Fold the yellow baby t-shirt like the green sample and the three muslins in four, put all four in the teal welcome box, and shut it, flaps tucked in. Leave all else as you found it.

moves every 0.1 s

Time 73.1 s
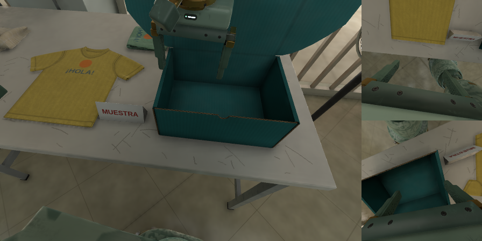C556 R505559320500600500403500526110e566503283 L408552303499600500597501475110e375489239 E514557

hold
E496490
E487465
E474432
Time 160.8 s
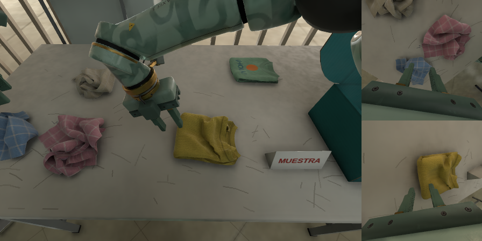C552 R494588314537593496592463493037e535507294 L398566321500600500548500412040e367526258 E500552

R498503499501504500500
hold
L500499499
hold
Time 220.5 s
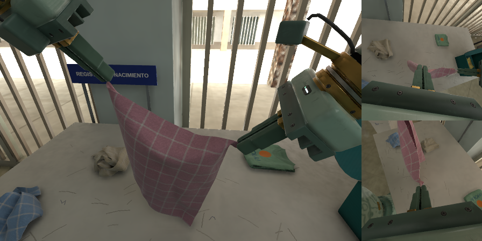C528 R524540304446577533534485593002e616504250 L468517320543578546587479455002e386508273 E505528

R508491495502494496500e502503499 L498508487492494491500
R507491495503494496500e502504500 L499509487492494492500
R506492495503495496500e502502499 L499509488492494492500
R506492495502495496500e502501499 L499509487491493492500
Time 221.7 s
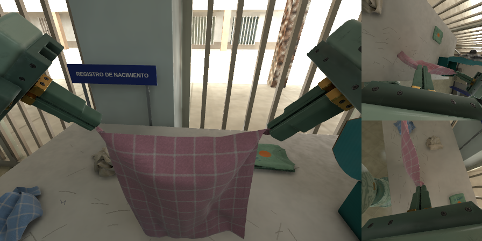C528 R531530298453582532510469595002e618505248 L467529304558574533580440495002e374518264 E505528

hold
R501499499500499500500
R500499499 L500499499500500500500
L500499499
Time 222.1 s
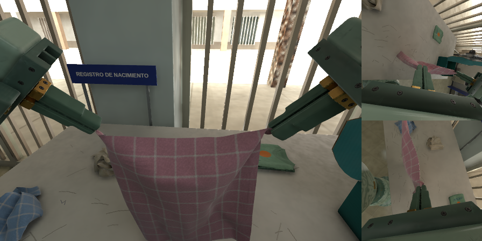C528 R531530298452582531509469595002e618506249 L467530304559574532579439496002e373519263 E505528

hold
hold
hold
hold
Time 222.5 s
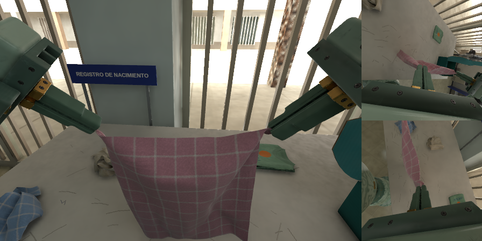C528 R531530298452582531509469595002e618506249 L467530304559574532579439496002e373519263 E505528

hold
E499508
E496528
E493549
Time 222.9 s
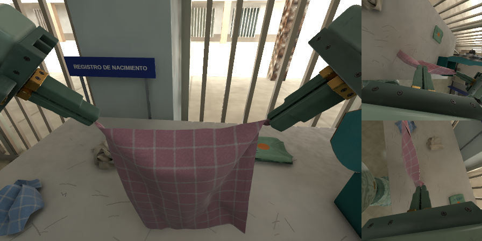C531 R530528298452582531508469595002e618505250 L467528304559574533579439497002e373517263 E504532

E492557
E494543
hold
hold
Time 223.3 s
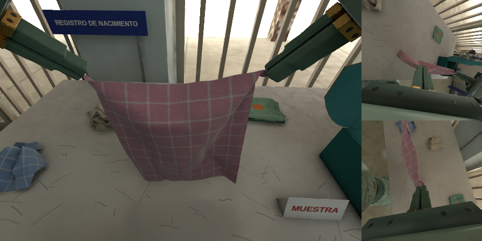C542 R529524301451582530506469595002e617501255 L465524305558574534579439498002e372514261 E503542

hold
hold
hold
hold
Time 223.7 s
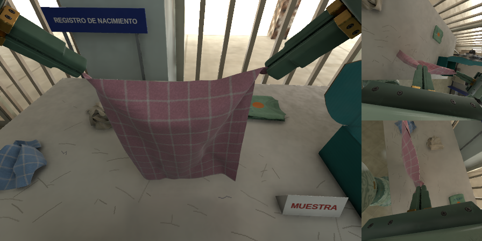C542 R529524301451582530506469595002e617501255 L465524305558574534579439499002e372513261 E503542

hold
hold
hold
hold
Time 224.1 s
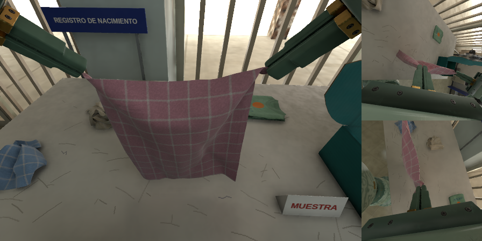C542 R529524301451582530506469595002e617501255 L465524305558574534579439499002e372513261 E503542

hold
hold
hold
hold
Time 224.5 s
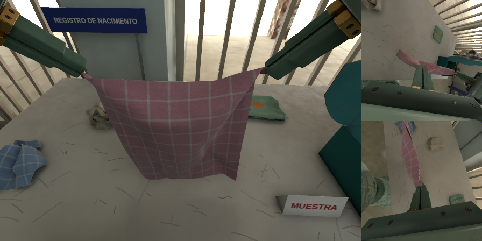C542 R529524301451582530506469595002e617501255 L465524305558574534579439499002e372513261 E503542

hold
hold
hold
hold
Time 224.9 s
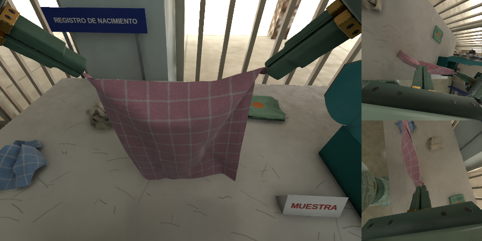C542 R529524301451582530506469595002e617501255 L465524305558574534579439499002e372513261 E503542

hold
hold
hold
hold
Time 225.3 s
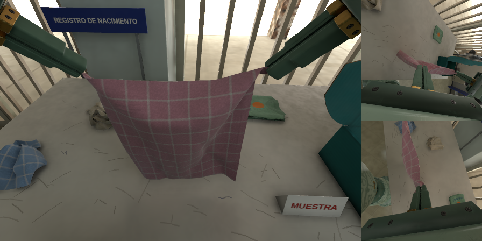C542 R529524301451582530506469595002e617501255 L465524305558574534579439499002e372513261 E503542

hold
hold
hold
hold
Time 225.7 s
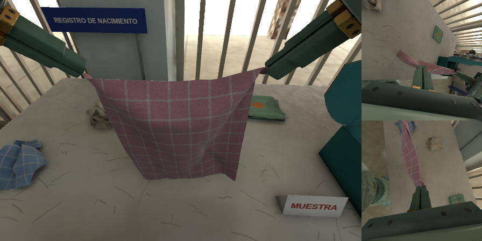C542 R529524301451582530506469595002e617501255 L465524305558574534579439499002e372513261 E503542

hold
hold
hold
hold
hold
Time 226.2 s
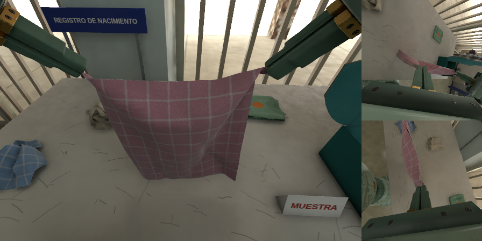C542 R529524301451582530506469595002e617501255 L465524305558574534579439499002e372513261 E503542

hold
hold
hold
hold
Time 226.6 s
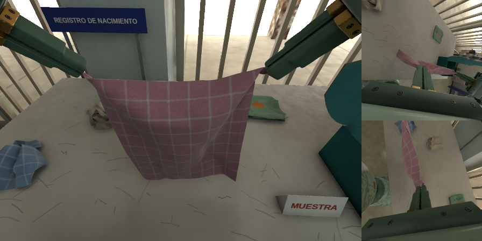C542 R529524301451582530506469595002e617501255 L465524305558574534579439499002e372513261 E503542

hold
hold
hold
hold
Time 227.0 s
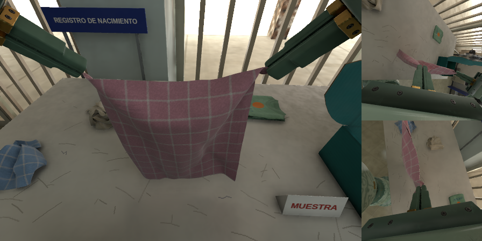C542 R529524301451582530506469595002e617501255 L465524305558574534579439499002e372513261 E503542

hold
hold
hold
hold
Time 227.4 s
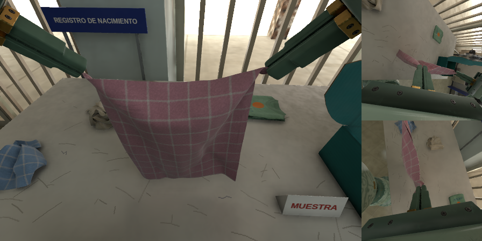C542 R529524301451582530506469595002e617501255 L465524305558574534579439499002e372513261 E503542

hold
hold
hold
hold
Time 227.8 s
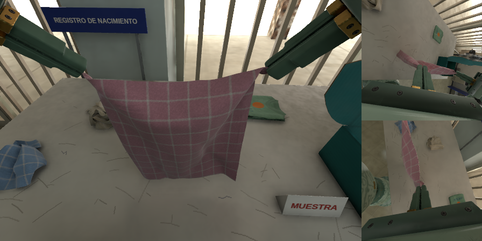C542 R529524301451582530506469595002e617501255 L465524305558574534579439499002e372513261 E503542

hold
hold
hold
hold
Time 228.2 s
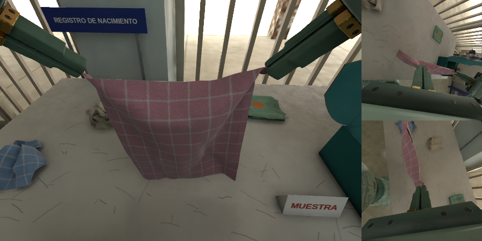C542 R529524301451582530506469595002e617501255 L465524305558574534579439499002e372513261 E503542

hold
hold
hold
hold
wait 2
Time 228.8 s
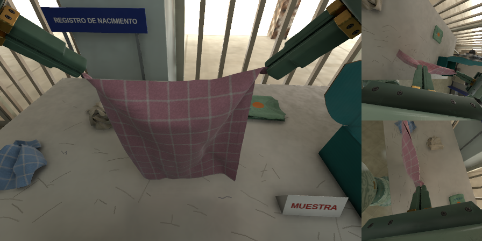C542 R529524301451582530506469595002e617501255 L465524305558574534579439499002e372513261 E503542

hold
L500500499498497499500
L500500500496494497500
L500499500494492496500
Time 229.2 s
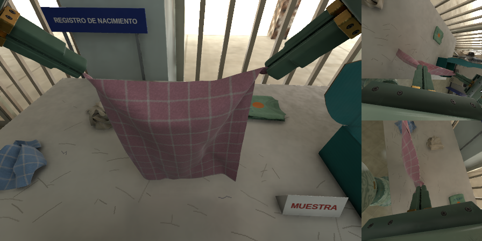C542 R529524301451582530506469595002e617501255 L465524305558574534578437504002e372513261 E503542

R501500499 L499499499493491496500
L499500499493490496500
L500500499492490495500
L500500500492490495500
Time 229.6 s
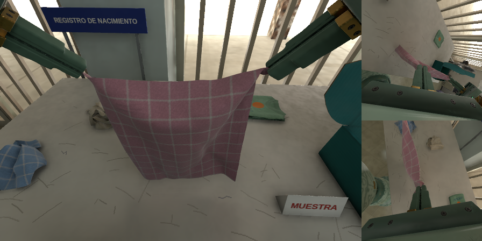C542 R529524301451582530506469595002e617501255 L465524305558574534571434522002e372513260 E503542

R500499500 L499499500492490495500
L499499499492490495500
L500500499492490496500
R501500499 L500500499493490496500
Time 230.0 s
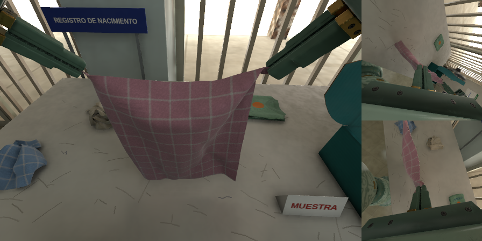C542 R529524301451582530506469595002e617501255 L464524305558574534562433541002e372512260 E503542

L500499499493490495500
L499499499492490495500
L499500500492490495500
L500500500492490495500
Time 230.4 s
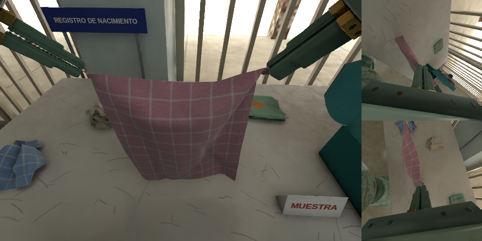C542 R529524301451582530506469595002e617501255 L464524305558574534549434557002e372512259 E503542

L500500499492490496500
R501499499 L499499499492490496500
L499499500493490495500
L500500500493489495500
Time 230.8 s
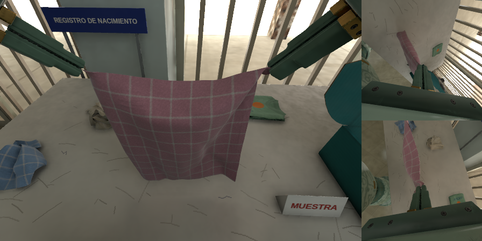C542 R529524301451582530506469595002e617501254 L464524305558574534535439571002e371511258 E503542

L500500499492489496500
L500499499492490496500
L499499499492491495500
R501500500 L499500500494493496500
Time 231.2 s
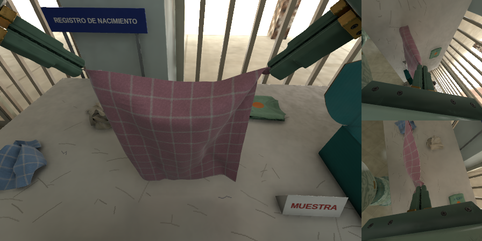C542 R529524301451582530506469595002e617501254 L464524305558574534519447583002e371511258 E503542

L500500500496495497500
L500499499498497499500
R500499499 L500499499
hold
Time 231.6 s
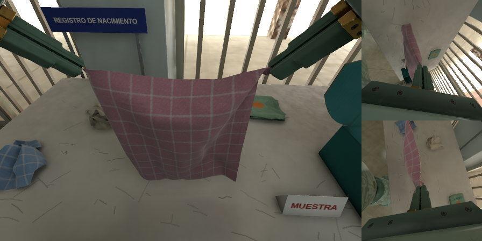C542 R530524301451582530506469595002e618501254 L464524305558574534514450585002e371511257 E503542

hold
hold
hold
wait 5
R500499506501500499500 L500499506502501501500
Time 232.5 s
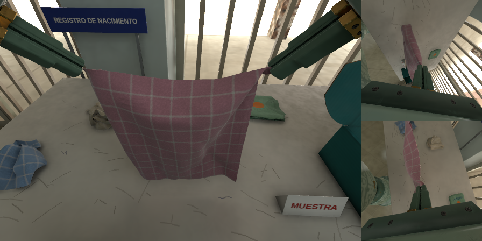C542 R530524301451582530506469595002e618501254 L464524305558574534514450585002e372511257 E503542

R500499513502501499500 L500499513504502502500
R500499520503501499500 L500498520505504503500
R500498525504501498500 L501498525506505504500
R500497526505500498500 L501498527507505505500
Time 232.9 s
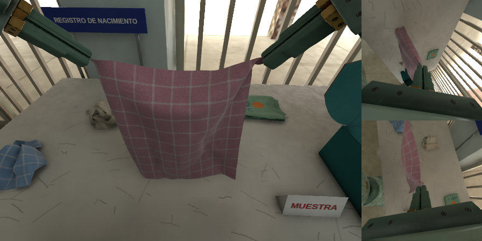C542 R530524308453582533506466594002e615500257 L464524312557574536520446582002e374510262 E503542

R501498527505501498500 L500498527507505505500
R501498526504501498500 L500497526507506505500
R500499526504501498500 L501498526508506505500
R500499526505501498500 L501499527508505505500
